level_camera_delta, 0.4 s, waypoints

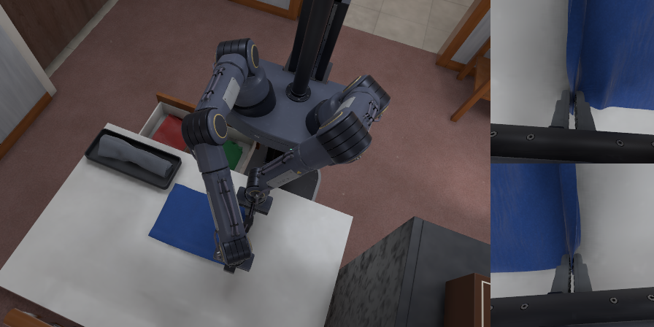R 12 1115 244, -2 100 7, 95 4 -32, 4. L 67 1115 409, -6 100 -3, -95 -4 32, 7. Base. Camera 1940, 4 88 47, 100 -5 0

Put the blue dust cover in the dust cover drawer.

R441365523498510497502 L450366521498510497501 B500500500
